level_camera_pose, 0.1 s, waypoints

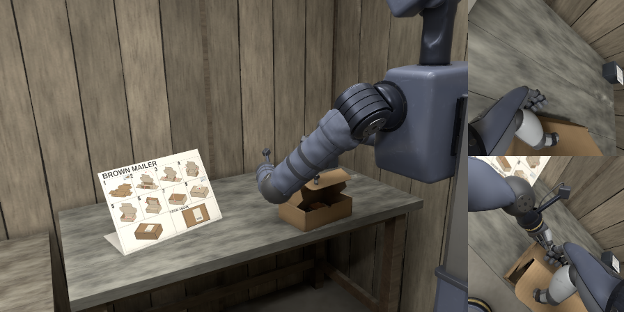R 252 540 1405, 11 99 -13, -61 17 77, 60, tips 15 9 124, 21 84 125, 4 84 126, -13 85 122, -27 87 109. L 203 622 1517, 85 39 37, 53 -64 -55, 60, tips 15 -9 125, 21 -85 125, 4 -84 125, -13 -84 122, -28 -87 109. Base. Camera 1522, -1 30 96, 100 4 0
R563635601511599487439517577060t500500500i500500500m500500500r500500500l500500500 L551655629585539537553436445060t500500500i500500500m500500500r500500500l500500500 B500500500

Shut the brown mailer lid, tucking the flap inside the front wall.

R563637601505600493441509580059i500499500m500499500l500499500 L553655628586539533550436442060t500499500i500501500
